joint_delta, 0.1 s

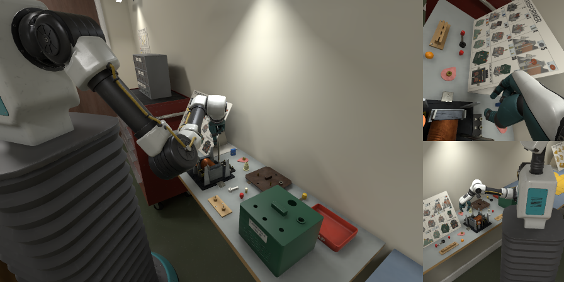R joints -1 36 109 42 -68 -14, 440 -352 928, 2 -6 -100, 92 40 0, 12, tips 15 28 124, 15 66 125, 7 44 75, -10 40 66, -21 39 60. Torso joints 455. Base. Camera -339 -614 1333, 84 30 -44, 32 -95 -3

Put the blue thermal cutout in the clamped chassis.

R581511357591520327500t500500500i500500500m500500500r500500500l500500500 B500500500
